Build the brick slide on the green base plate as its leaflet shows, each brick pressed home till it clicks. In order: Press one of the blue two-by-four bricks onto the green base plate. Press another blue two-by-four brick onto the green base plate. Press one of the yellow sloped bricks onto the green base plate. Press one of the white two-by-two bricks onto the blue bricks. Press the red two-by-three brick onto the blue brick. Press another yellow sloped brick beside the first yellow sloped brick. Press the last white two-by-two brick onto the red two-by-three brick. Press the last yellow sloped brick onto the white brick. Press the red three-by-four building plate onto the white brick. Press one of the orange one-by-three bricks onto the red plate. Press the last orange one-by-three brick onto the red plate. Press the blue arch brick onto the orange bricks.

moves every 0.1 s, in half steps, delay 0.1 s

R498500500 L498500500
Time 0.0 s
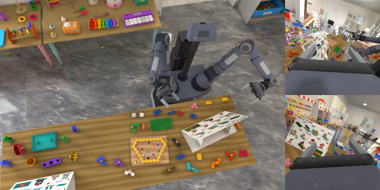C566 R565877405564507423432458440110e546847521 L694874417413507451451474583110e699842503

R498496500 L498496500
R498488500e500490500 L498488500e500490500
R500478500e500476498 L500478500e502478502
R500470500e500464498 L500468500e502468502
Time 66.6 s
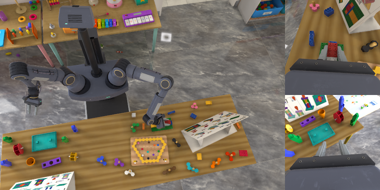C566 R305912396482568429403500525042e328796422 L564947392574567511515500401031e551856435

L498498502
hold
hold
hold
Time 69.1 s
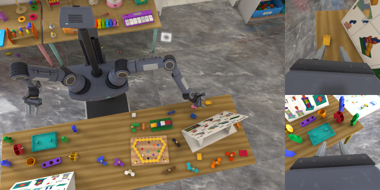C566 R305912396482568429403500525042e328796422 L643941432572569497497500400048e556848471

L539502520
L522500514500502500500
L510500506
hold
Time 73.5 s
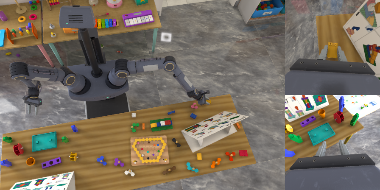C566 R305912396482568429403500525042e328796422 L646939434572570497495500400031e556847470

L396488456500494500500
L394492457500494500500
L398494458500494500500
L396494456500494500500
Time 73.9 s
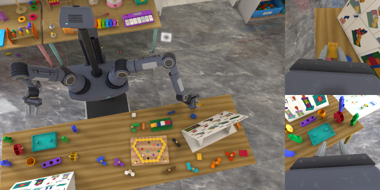C566 R305912396482568429403500525042e328796422 L624936424572569500500500400031e554838469

L393494455500494500500
L398494458500494500500e498498472
L398494458500494502500
L396494456500494502500
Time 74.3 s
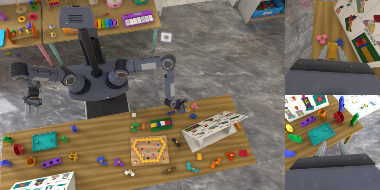C566 R305912395482568429403500525042e328796422 L601935414572569503504500400031e553835463

L398494456500494500500
L396496456
L398494456500496500500e495518442
L400494457500494500500e494524440
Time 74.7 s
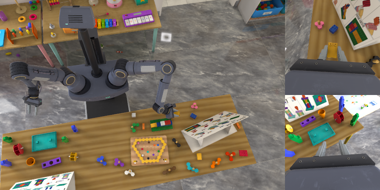C566 R305912395482568429403500525042e328796422 L578933404572569505508500400031e552836452

L398494460500494500500e489528433
L398496458500494500500e486530429
L402502459500494500500
L423516466
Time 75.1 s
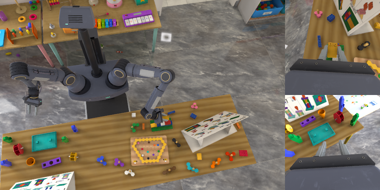C566 R305912395482568429403500525042e328796422 L556932395572569508512500401031e550842438

L448528479500498500500
L473530492
L494522499
L500512502
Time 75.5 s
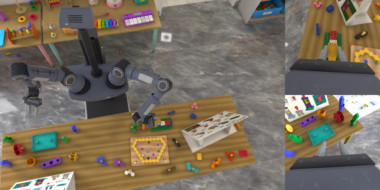C566 R305912395482568429403500525042e328796422 L543937389572569510514500401031e546850427

hold
hold
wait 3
L502498502
hold
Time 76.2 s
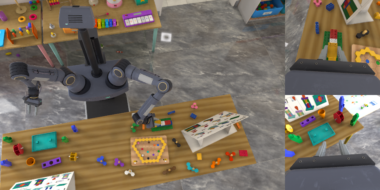C566 R305912395482568429403500525042e328796422 L543939389571569510514500401031e546851426

L500500502
hold
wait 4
L500506498500498502500
L501516496
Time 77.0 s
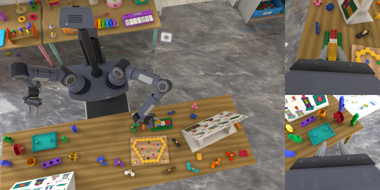C566 R305912395482568429403500525042e328796422 L544939389571569510514500401031e546851426

L501522496
L500522500500500500500
L500518502
L502514502
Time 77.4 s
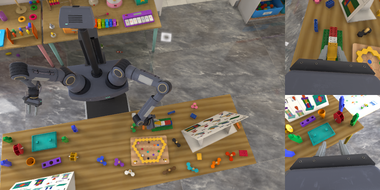C566 R305912395482568429403500525042e328796422 L544944388571570511515500401031e546854425

L502508502
L500506502
L500504502
L500502502
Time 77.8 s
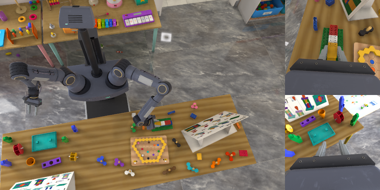C566 R305912395482568429403500525042e328796422 L544946388571570511515500401031e546856425

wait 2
L500504502
L498508502
L498512502500500502500
L498514502
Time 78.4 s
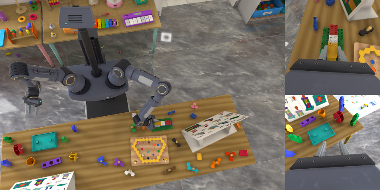C566 R305912395482568429403500525042e328796422 L544946388571569511515500401031e546856424

L498516502499500504500
L498520502
L498522502499500506500
L498522502
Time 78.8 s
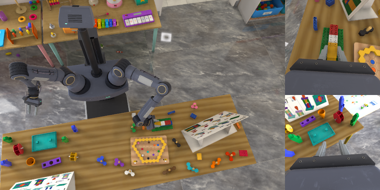C566 R305912396482568429403500525042e328796422 L544947388572569511515500401031e546857424

hold
hold
L498510502498500502500
L500500502500500502511
L500500502500500500500
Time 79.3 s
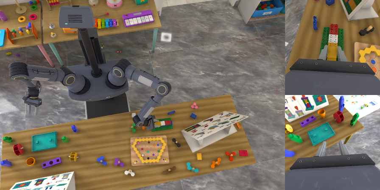C566 R305912395482568429403500525042e328796422 L544947388571569511515500401031e546857424

L500498502
hold
hold
hold
